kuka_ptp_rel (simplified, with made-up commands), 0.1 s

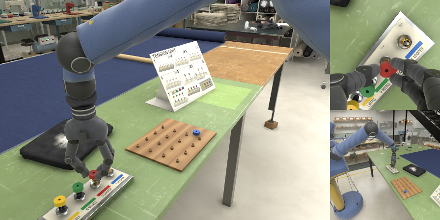R joints -46 136 26 98 -56 26 -70, 771 -495 933, 0 1 -100, -91 -41 0, 16, tips 0 -20 176, 15 19 178, -15 19 178. Torso joints 616. Base. Camera 358 16 1422, 31 -85 -43, -94 -35 0

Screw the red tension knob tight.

PTP_REL {A1 -0.60, A2 -0.88, A3 1.59, A4 0.01, A5 -1.49, A6 -0.86, A7 10.17}
GRIP(1.6)
